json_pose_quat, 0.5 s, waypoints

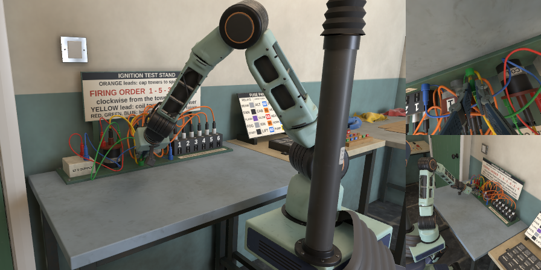R 598 199 61, 82 -15 -55, 17 98 0, 11. Base. Camera -397 655 387, 79 -57 -23, -58 -81 2
{"arm": {"position": [0.598, 0.199, 0.061], "rotation": [0.473, 0.077, 0.876, -0.041], "gripper": 0.011}, "base": [0.000, 0.000, 0.000]}

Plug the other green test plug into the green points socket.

{"arm": {"position": [0.596, 0.200, 0.055], "rotation": [0.474, 0.077, 0.876, -0.045], "gripper": 0.000}}
